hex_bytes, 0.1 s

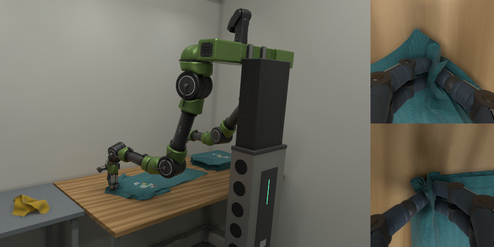R -24 628 2097, 0 100 0, 83 0 -56, 2, tips 0 -13 145, 12 7 146, -12 7 146. L -365 631 1599, 0 100 0, -57 0 82, 0, tips 0 9 145, 12 -8 146, -12 -9 146. Base. Camera 1449, 1 16 99, 100 -5 0

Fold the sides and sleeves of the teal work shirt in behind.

7F880B7D8800800800FFF8008008008008008008008008008027F47DA800800800FF0800800800800800800800800800800800800
